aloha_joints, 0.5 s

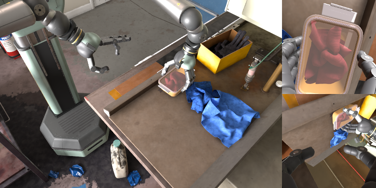R joints 102 23 -87 115 -60 -18 95, 546 101 204, 47 52 -71, -5 82 56, 53, tips 0 -36 132, 23 103 129, 0 35 134, -23 103 129. L joints 99 27 -126 38 -71 50 118, 684 326 47, -2 -35 -94, -98 -19 10, 99, tips 0 64 145, 23 -53 146, 0 -53 146, -23 -56 147. Torso joints 778. Camera 1087 -222 789, -47 40 -78, 65 76 0
[1.732, 0.466, -2.206, 0.670, -1.231, 0.873, 2.067, 0.78, 0.000, 0.064, 0.145, 0.023, -0.053, 0.146, 0.000, -0.053, 0.146, -0.023, -0.056, 0.147, 1.772, 0.407, -1.512, 2.000, -1.053, -0.322, 1.664, 0.42, 0.000, -0.036, 0.132, 0.023, 0.103, 0.129, 0.000, 0.035, 0.134, -0.023, 0.103, 0.129, 0.778]

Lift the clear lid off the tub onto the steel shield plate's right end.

[1.695, 0.526, -2.142, 0.658, -1.193, 0.939, 2.039, 0.67, 0.000, 0.033, 0.145, 0.023, -0.035, 0.146, 0.000, -0.035, 0.146, -0.023, -0.044, 0.148, 1.771, 0.407, -1.512, 1.999, -1.052, -0.322, 1.663, 0.42, 0.000, -0.036, 0.132, 0.023, 0.102, 0.129, 0.000, 0.035, 0.134, -0.023, 0.102, 0.129, 0.777]
